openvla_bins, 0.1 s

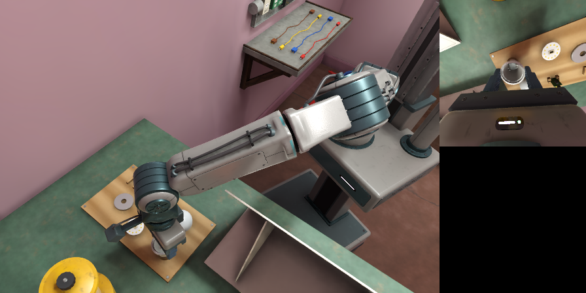R -124 213 693, -8 65 76, -62 -63 47, 51. Camera 738, 9 -65 -75

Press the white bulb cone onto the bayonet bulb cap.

129 122 123 128 128 128 92
